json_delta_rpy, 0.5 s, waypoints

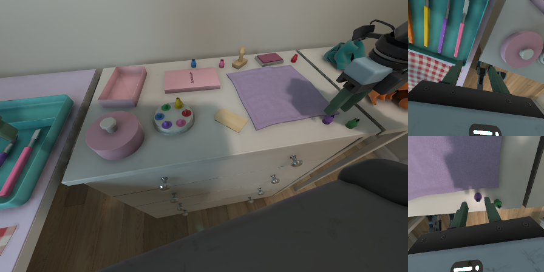R 383 -426 876, 1 1 -100, -1 -100 -1, 38. L 453 260 957, 1 0 -100, 0 -100 0, 60. Base. Head -18 55. Camera 229 -22 1140, 55 -18 -82, -31 -95 0

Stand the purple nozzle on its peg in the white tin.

{"right": {"position": {"x": -3.3, "y": -6.4, "z": -6.2}, "rotation": {"roll": -0.6, "pitch": -0.4, "yaw": 0.0}}, "left": {"position": {"x": 0.1, "y": 0.1, "z": -0.1}}}
